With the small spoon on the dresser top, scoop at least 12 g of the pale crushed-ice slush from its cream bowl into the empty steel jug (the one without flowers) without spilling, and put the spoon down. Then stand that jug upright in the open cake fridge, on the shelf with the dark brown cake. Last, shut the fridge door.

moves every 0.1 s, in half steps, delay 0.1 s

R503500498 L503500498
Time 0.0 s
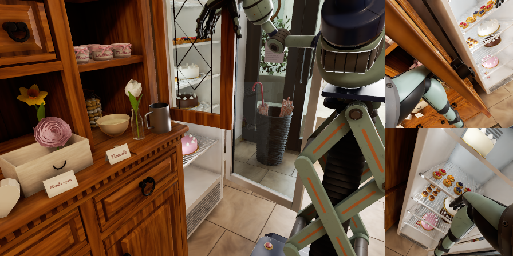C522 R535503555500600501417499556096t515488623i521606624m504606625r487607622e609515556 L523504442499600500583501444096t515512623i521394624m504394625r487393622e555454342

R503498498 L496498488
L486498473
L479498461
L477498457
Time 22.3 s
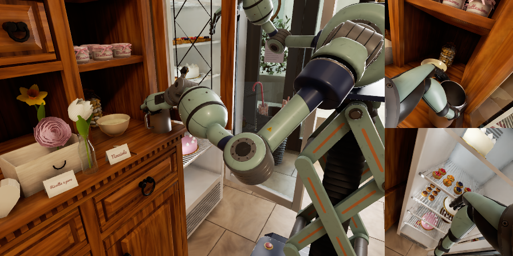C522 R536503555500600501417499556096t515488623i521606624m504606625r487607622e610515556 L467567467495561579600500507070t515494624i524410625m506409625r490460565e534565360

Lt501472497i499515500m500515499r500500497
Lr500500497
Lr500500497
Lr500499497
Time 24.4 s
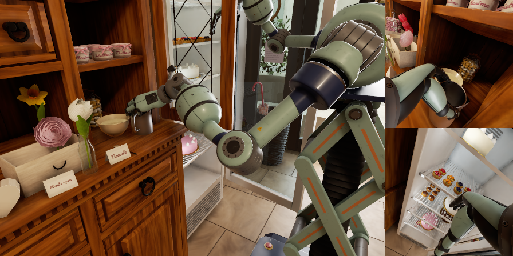C522 R536503555500600501417499556096t515488623i521606624m504606625r487607622e609515556 L450567464462562569587500548069t515494625i524411625m506410625r490457556e532570376

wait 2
L503500498t502479498i499511500m500510499
Lt500493500i500504500m500504500
Lt499500500i500499500m500499500
Lt499500500
Lt499500500i500499500m500499500
Lt500501500i500499500m500499500
Lt500503500i500497500m500497500
Lt500508500i500494500m500494500r500501503
Lt500510500i500492500m500491500r500501505
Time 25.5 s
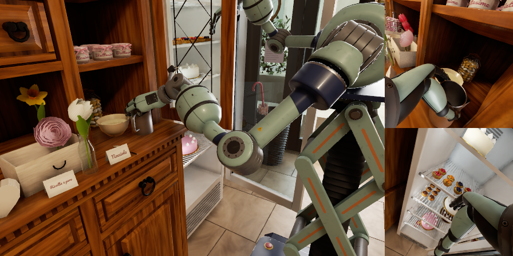C522 R536503555500600501417499556096t515488623i521606624m504606625r487607622e609515556 L450568464462562569588500548075t515497624i524408625m506407625r490457556e532570376

Lt500507500m500494500r500502506
Lm500498500r500501505
Lr500501504
Lr500500503
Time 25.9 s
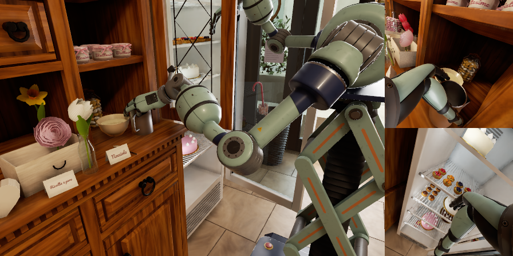C522 R536503555500600501417499556096t515488623i521606624m504606625r487607622e609515556 L450568464462562569588500548093t515507624i524400625m507399625r490460563e532570376

hold
hold
hold
L502496496
L504486492
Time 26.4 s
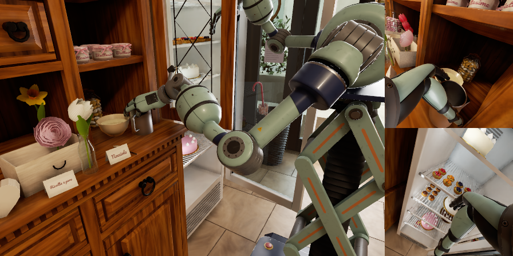C522 R536503555500600501417499556096t515488623i521606624m504606625r487607622e609515556 L450568464462562569587500548093t515507624i524400625m507399625r490460566e532570376

L508474487
L513460481
L517452473500498500500t500502500i500498500m500498500
L520460463504492495500t500505499i500495499m500494500
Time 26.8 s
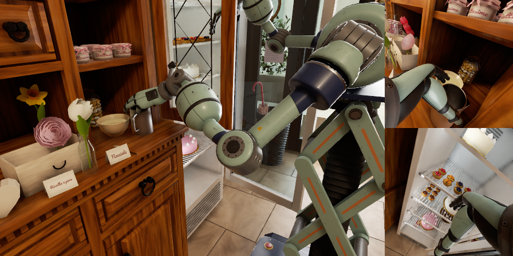C522 R535503555500600501417499556096t515488623i521606624m504606625r487607622e609515556 L451563462462562569588500548093t515507624i524400625m507399625r490460566e531569374

L525472455507484490500m500495500e496494498
L530486449510478486500
L532492445512474482500
L534498444513472481500
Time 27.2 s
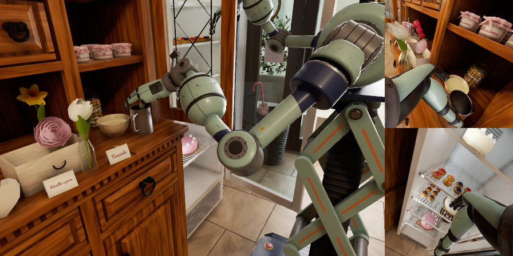C522 R536503555500600501417499556096t515488623i521606624m504606625r487607622e609515556 L456556453459561568581492557096t515512623i524395624m507394626r490460566e532568370

L534496444513472481500
L534498444513472481500
L530500446512472482500e501506509
L524506451513470481500e501506512
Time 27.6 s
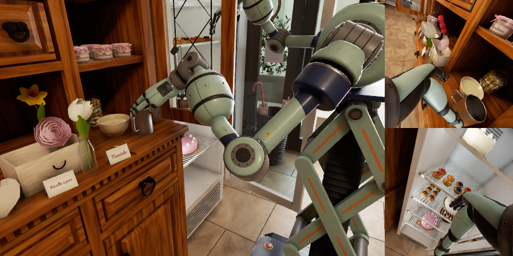C522 R536503555500600501417499556096t515488623i521606624m504606625r487607622e609515556 L463556441454560565566474571096t515512623i524395624m507394625r490460566e535571369

L517512456513470481500e504510519
L511520460514472482500
L506524464516472484500
L506524467516472484500
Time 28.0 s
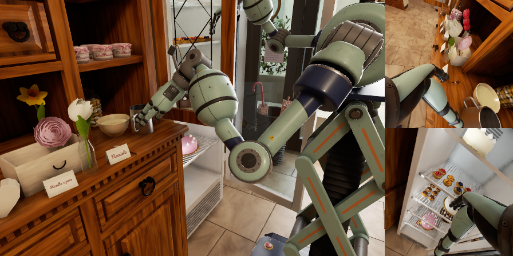C522 R536503555500600501417499556096t515488623i521606624m504606625r487607622e610515556 L466559431448560561544458579096t515512623i524395624m507394625r490460566e538574369

L506524467517472483500
L506522467517472483500
L506522467516472484500e500506514
L506524467516472484500e491488484
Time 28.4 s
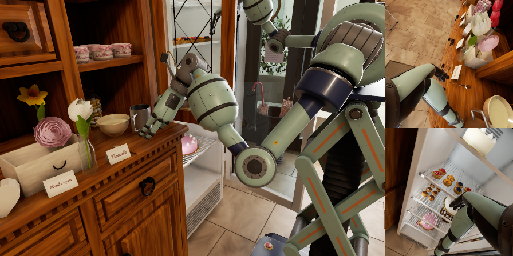C522 R536503555500600501417499556096t515488623i521606624m504606625r487607622e610515556 L467564423444560557521444580096t515512623i524395624m507394625r490460566e541578372

L506524464516472484500e484476464
L505522462516472484500e487476468
L503526466516474484500e492484481
L493536473516474484500e498498504
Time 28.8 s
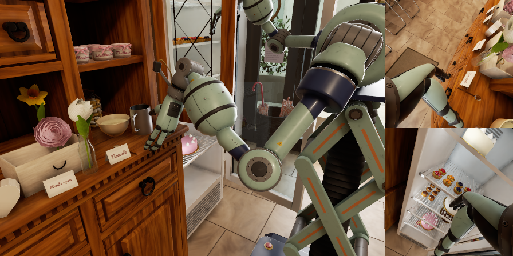C522 R536503555500600501417499556096t515488623i521606624m504606625r487607622e609515556 L467570416439560552497433574096t515512623i524395624m507394625r490460566e541575364

L486548480518474484500e502512523
L480556485520472486500
L473558487518472487500
L471554494515478490500
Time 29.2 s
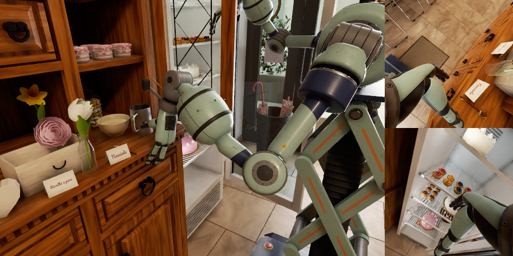C522 R536503555500600501417499556096t515488623i521606624m504606625r487607622e610515556 L464580411436561547474425561096t515512623i524395624m507394625r490460566e544578365

L471550501511484492500
L476534507505490497500
L483520510
L492508506
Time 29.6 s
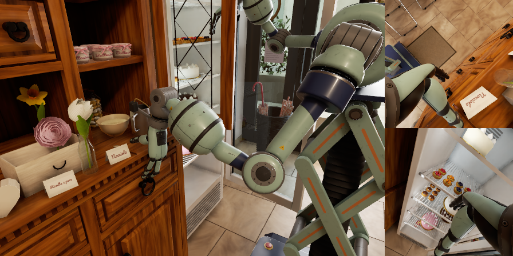C522 R536503555500600501417499556096t515488623i521606624m504606625r487607622e609515556 L457591411434561544462423551096t515512623i524395624m507394625r490460566e544580370

hold
hold
hold
hold
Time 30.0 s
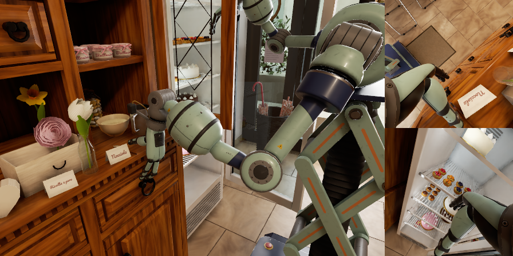C522 R536503555500600501417499556096t515488623i521606624m504606625r487607622e609515556 L455592412434561544462423551096t515512623i524395624m507394625r490460566e544580371

L503498500
hold
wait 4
Li498499500m499510500
Li495499500m498539491
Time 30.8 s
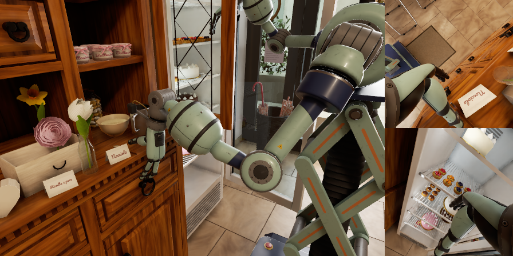C522 R536503555500600501417499556096t515488623i521606624m504606625r487607622e609515556 L455592412434561544462423551096t515512623i524395624m507394626r490460566e544580372

Li493500500m499556468
Li494500500m501545453
Lm502520462
hold
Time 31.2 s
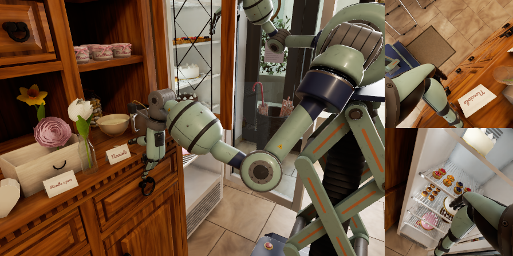C522 R536503555500600501417499556096t515488623i521606624m504606625r487607622e609515556 L455592412434561544462423551072t515512623i516395624m506455585r490460566e544580372

Lm500501494
hold
hold
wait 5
L500508503502498499500
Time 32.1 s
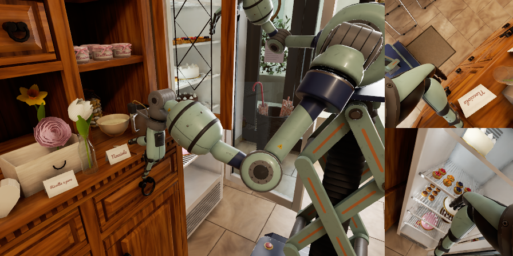C522 R536503555500600501417499556096t515488623i521606624m504606625r487607622e609515556 L455592412434561544462423551071t515512623i516394624m506457574r490460566e544580372

L495518506503496498500
L492522506503494498500
L493520505e486494518
L498512501500498500500
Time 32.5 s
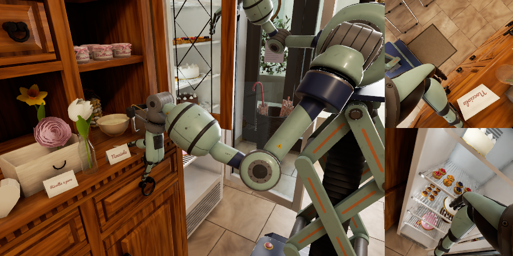C522 R536503555500600501417499556096t515488623i521606624m504606625r487607622e609515556 L454595414434561543460423549072t515512623i516394624m506457574r490460566e544580374

L500502497500498500500
L503498498
hold
hold
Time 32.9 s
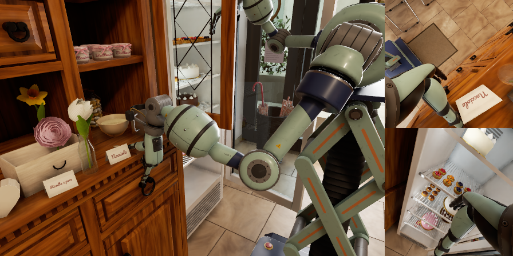C522 R536503555500600501417499556096t515488623i521606624m504606625r487607622e609515556 L453597414433562542459423548072t515512623i516394624m506457574r490460566e543580373

hold
L503502498
L503508498
L503510498
L503510498e495500523
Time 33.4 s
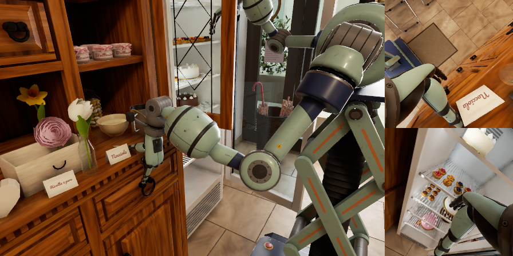C522 R536503555500600501417499556096t515488623i521606624m504606625r487607622e609515556 L453598414433562542459423548072t515512623i516394624m506457574r490460566e544580373

L503510498e497504530
R503500498 L503498498e488494514
L502494499
Lt499496501
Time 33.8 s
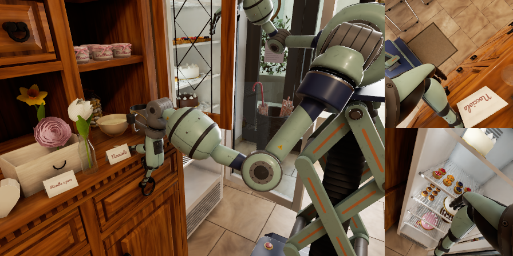C522 R536503555500600501417499556096t515488623i521606624m504606625r487607622e610515556 L453599414433561542459423548074t515514622i516394624m506457574r490460566e545581374

R503498498 L503500500
hold
hold
hold
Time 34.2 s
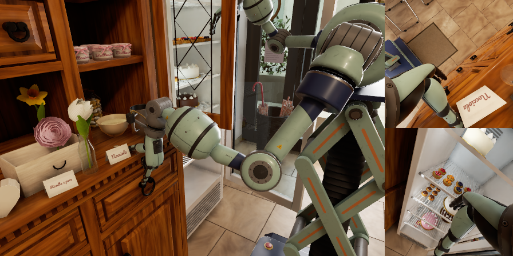C522 R536503555500600501417499556096t515488623i521606624m504606625r487607622e610515556 L453599414433561542459423548073t515513622i516394624m506457574r490460566e545581374

hold
L510500493t499497501
L519500489
L524498485
L524498483t500495500
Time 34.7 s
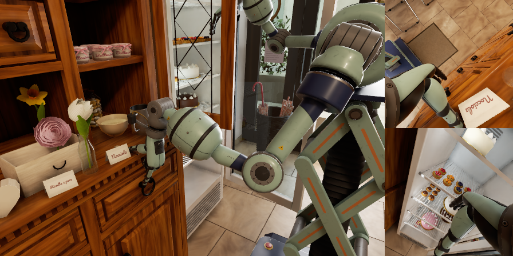C522 R536503555500600501417499556096t515488623i521606624m504606625r487607622e610515556 L455599413433562542459423548073t515514622i516394624m506457574r490460566e546582373

L523500484
L520500486t500495501
L511500492
Lt499496501
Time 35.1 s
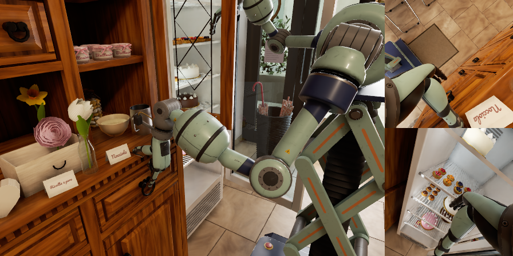C522 R536503555500600501417499556096t515488623i521606624m504606625r487607622e610515556 L459599410433561542459422548071t516512622i516394624m506457574r490460566e549584370

hold
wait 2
L503498498
L503494498501500502500t499491503i499508502
L504490499504500502500t499492503i499511502
